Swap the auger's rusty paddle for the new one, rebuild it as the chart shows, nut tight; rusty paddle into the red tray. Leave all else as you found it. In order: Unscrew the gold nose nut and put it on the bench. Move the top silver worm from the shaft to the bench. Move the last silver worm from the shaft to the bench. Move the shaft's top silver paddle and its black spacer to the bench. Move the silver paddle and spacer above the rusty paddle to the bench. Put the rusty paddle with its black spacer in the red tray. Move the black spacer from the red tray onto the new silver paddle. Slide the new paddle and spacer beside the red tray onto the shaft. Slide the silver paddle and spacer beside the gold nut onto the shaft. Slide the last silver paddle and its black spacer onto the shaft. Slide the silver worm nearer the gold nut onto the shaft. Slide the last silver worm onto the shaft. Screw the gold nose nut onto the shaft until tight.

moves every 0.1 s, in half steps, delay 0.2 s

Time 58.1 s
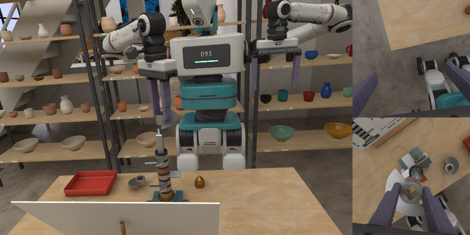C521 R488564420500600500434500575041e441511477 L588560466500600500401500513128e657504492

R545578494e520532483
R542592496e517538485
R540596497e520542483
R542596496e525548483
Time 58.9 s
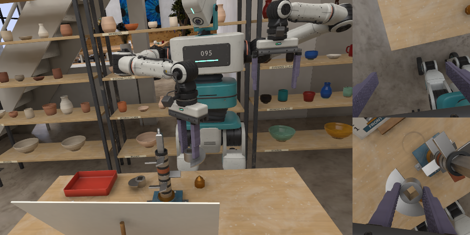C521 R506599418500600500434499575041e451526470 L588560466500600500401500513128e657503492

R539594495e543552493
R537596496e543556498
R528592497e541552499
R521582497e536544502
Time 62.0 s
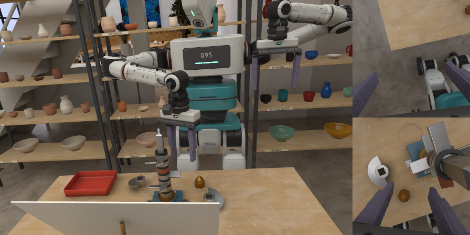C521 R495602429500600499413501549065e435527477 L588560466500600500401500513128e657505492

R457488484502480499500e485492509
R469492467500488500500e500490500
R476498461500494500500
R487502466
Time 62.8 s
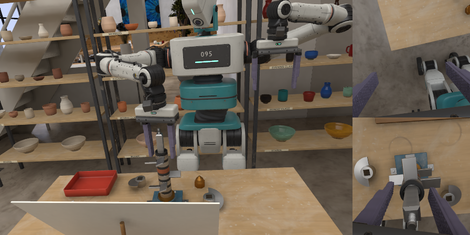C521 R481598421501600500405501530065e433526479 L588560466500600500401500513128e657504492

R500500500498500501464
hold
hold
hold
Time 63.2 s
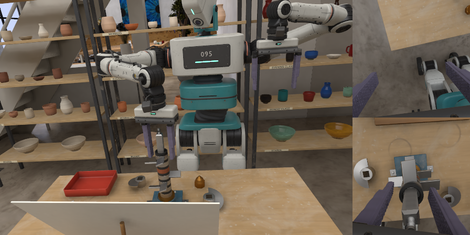C521 R481598421500600500405500530065e433526479 L588560466500600500401500513128e657504492

hold
hold
hold
hold
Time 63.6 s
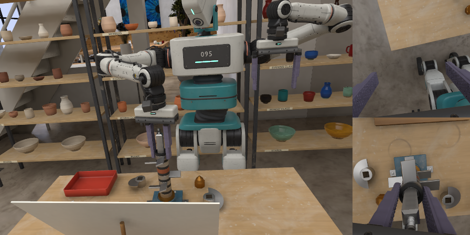C521 R481598421500600500405500530041e433526479 L588560466500600500401500513128e657504492

R502484499
R502466499
R500444500
R500430500
R500424500
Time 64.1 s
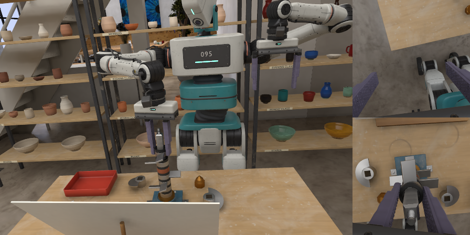C521 R481592421500600500405500530041e433523479 L588560466500600500401500513128e657504492

R503424501e508462502
R500426500e512460500
R497432499e510466501
R487446498
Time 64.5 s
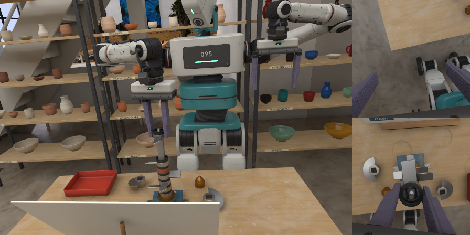C521 R481575421500600499405500530041e434515480 L588560466500600500401500513128e657504492

R474464495
R454486493
R440506494
R437536496
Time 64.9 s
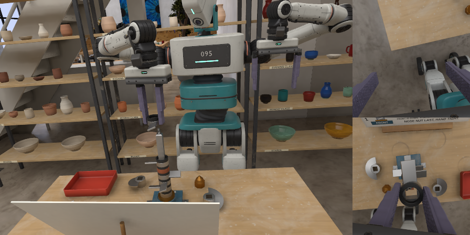C521 R475567420500600500405500530041e433512481 L588560466500600500401500513128e657504492

R441564498
R447584501501500502500e470532516
R452592501
R454594502
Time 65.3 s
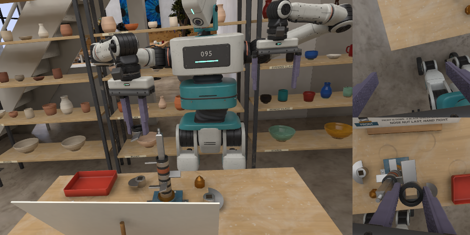C521 R462580419500600500405500530041e426519485 L588560466500600500401500513128e657504492

R454594504
R454594504
R455594503e483536515
R455594503e488536512
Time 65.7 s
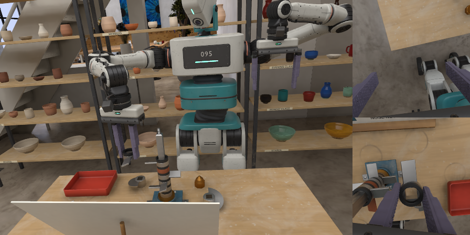C521 R453598420500600500405500530041e422526487 L588560466500600500401500513128e657504492

R454594504e490540511
R455596503e495540508
R457594502e501540502
R466588502
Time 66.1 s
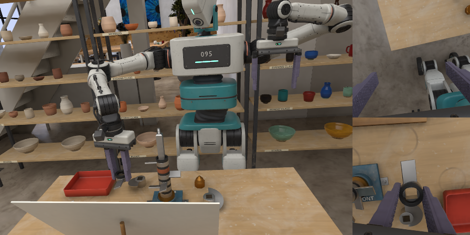C521 R443620421500600500405500530041e419535490 L588560466500600500401500513128e657504492

R476582503
R487564501
R495546499
R499530498
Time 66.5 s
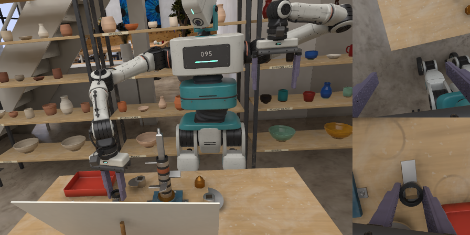C521 R436639421500600500405500530041e420544490 L588560466500600500401500513128e657504492

R500520500
R501510502
hold
hold
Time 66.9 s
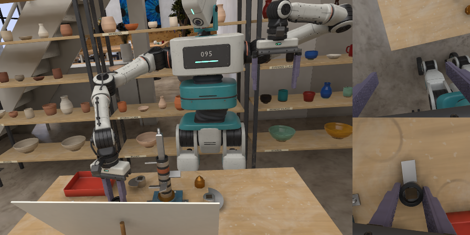C521 R436646421500600500405500530041e422549489 L588560466500600500401500513128e657504492

R498500501500500500525
hold
hold
R500500500
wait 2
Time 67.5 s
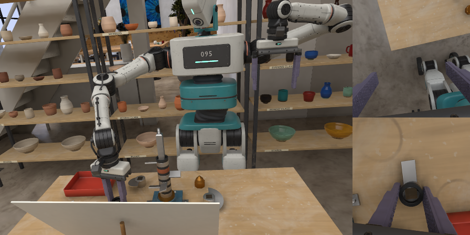C521 R436646421500600500405500530053e422549489 L588560466500600500401500513128e657504492

R500498500
R503486501
R507468500500502500500
R518444499500510500500e492468498
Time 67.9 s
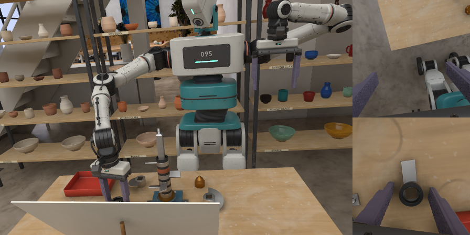C521 R436645422500600500405500530066e422549489 L588560466500600500401500513128e657504492

R530426496502518499500e493458500
R544416495502532499500
R558414491500544500500
R563414488500548500500
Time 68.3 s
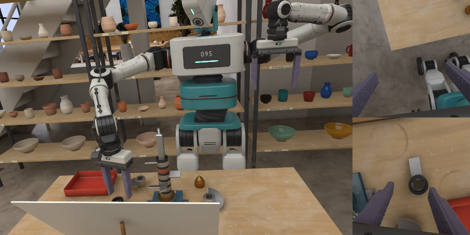C521 R442629421500600500410500544066e420540489 L588560466500600500401500513128e657504492

R563416488502552499500
R561416493502556499500e518460480
R561416501502560499500e519456484
R562426507500562500500e520462483
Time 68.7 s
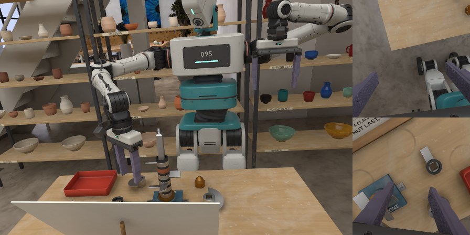C521 R454613418500600500430500571066e422535486 L588560466500600500401500513128e657504492

R561444508500560500500
R561472505502550499500
R559498502502536499500
R553518503502520499500
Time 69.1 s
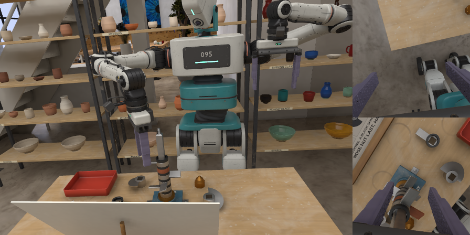C521 R468598420500600499468501595066e426527483 L588560466500600500401500513128e657504492

R544526504500508500500
R533524504
R521516504500500500464
R511508503
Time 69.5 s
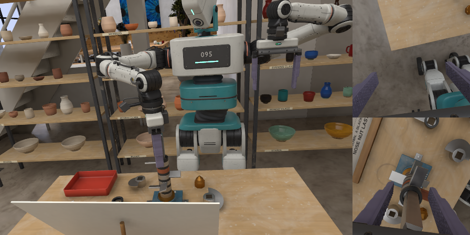C521 R479603420499600500481500598066e433528479 L588560466500600500401500513128e657504492

hold
hold
hold
hold
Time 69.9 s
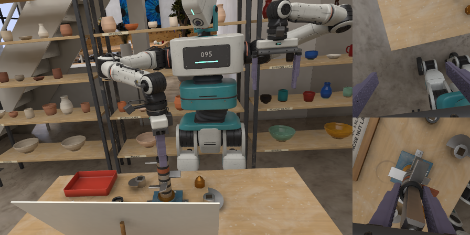C521 R481604421500600500481500598041e433529478 L588560466500600500401500513128e657504492

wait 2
R499484498
R499464498e498476504
R502442499
R501428497
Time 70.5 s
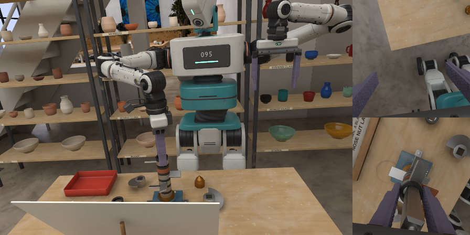C521 R481601421500600500481500598041e433528478 L588560466500600500401500513128e657504492

R499422498
R499420498
R499418498
R502420499e509460504
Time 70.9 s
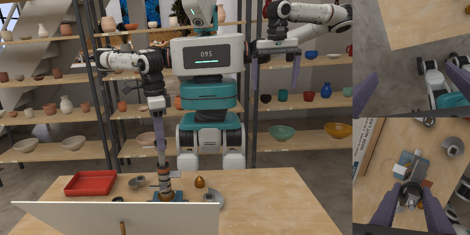C521 R481586421500600500481500598040e433522479 L588560466500600500401500513128e657504492

R503428501e511460503
R503436505
R511456519
R522478533
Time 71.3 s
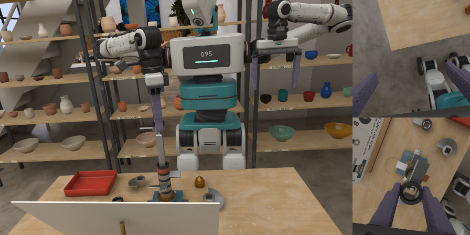C521 R481569421500600500481500598040e435512480 L588560466500600500401500513128e657504492

R527510545
R530538550
R525568550e477522509
R522590548
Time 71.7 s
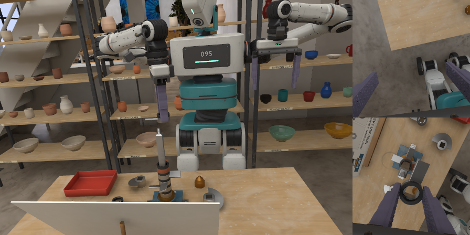C521 R486568429500600499481500598040e434511481 L588560466500600500401500513128e657504492

R517598544
R512600539
R511600538e486540504
R509602539
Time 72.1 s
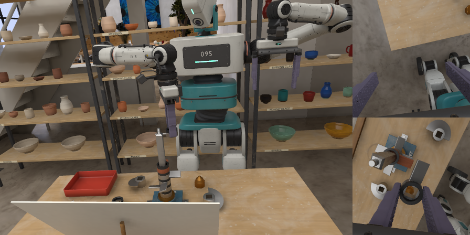C521 R490588439500600500481500598040e430519482 L588560466500600500401500513128e657504492

R508602537
R508602537
R508600537
R508600537e504548500
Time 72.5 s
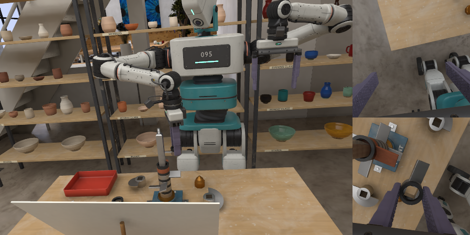C521 R492611447500600500481500598040e428529482 L588560466500600500401500513128e657504492

R506596529e504542500
R505588520e509544499
R504570514e509538499
R501550506e507526500
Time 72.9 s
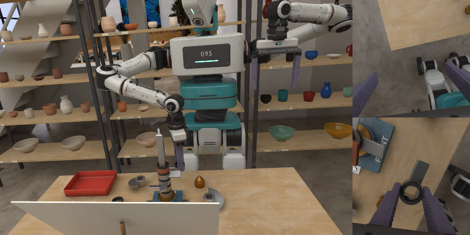C521 R494633454500600500481500598040e429539482 L588560466500600500401500513128e657504492

R501534502e504516500
R500520500
R500510500
hold
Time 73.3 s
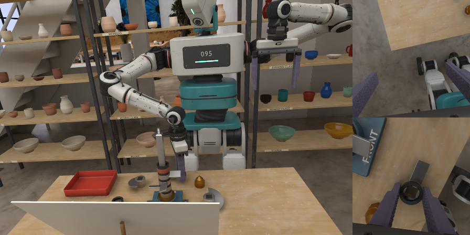C521 R494644455500600500481500598040e431546482 L588560466500600500401500513128e657504492

hold
R500500500499500498525
hold
hold
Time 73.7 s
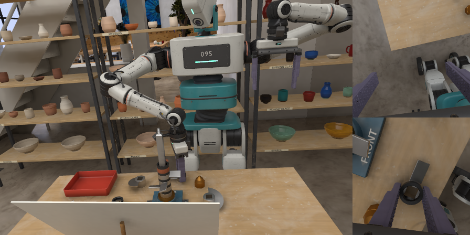C521 R494645455500600500481500598040e431547482 L588560466500600500401500513128e657504492

hold
hold
hold
R499498498
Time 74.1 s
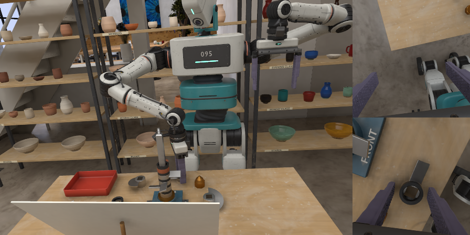C521 R494645455500600500481500598066e430547482 L588560466500600500401500513128e657504492

R493486497
R487470494499496503500
R477450486498478508500
R471436475497460514500
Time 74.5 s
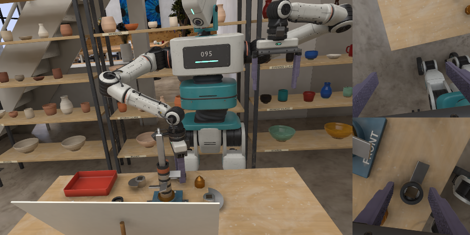C521 R493642455500600500481500598065e430546482 L588560466500600500401500513128e657504492

R471436471494446517500
R474446469491434520500
R480456470488430519500e501454495
R481458469484430516500
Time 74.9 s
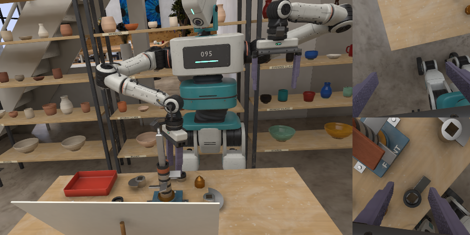C521 R487628449489599492444501583065e429535481 L588560466500600500401500513128e657504492

R483448456483432515500
R483438440484436512500
R486444427486452508500
R488458418490472503500
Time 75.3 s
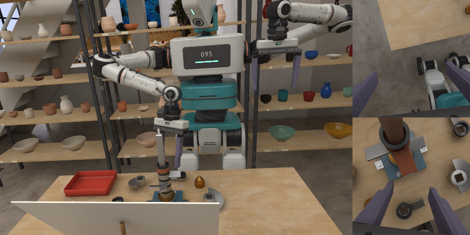C521 R483617439487596474410500544065e426526483 L588560466500600500401500513128e657504492

R492474428496486500500
R494486443498494501500e514492489
R497496460e513496490
R498500473498500501464e507496496
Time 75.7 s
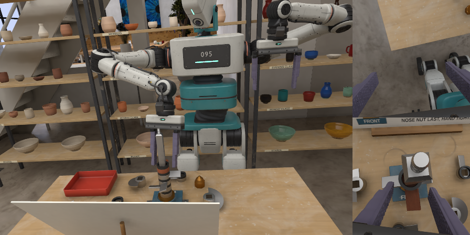C521 R481610425490594468405500530065e426524484 L588560466500600500401500513128e657504492

Re503500498
R500498496
hold
hold
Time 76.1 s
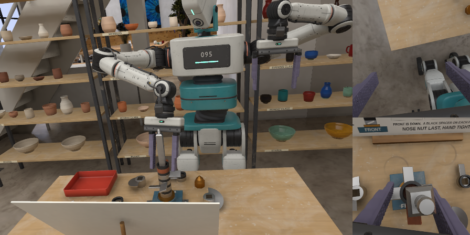C521 R481610420489594467405500530057e429523482 L588560466500600500401500513128e657504492

hold
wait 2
R500484500
R500466500
R500444500
